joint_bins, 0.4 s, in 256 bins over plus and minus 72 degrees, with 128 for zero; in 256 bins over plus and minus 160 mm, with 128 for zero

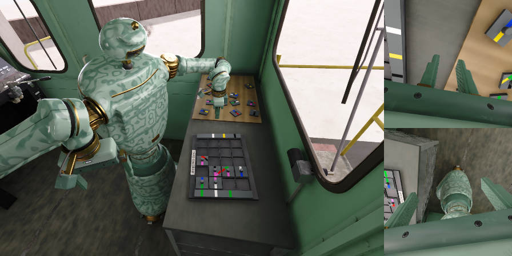R joints 153 74 -107 122 -115 141 -144, 363 -340 250, 0 1 -100, -64 -77 -1, 110. L joints 78 58 -60 133 135 -132 -31, 394 239 71, 1 -1 -100, -50 86 -1, 30. Torso joints 238. Base. Camera 707 -410 662, -43 58 -69, 83 56 -5

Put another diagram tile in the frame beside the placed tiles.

128 128 128 128 128 128 128 255 109 167 145 134 119 152 102 69 128 128 128 128
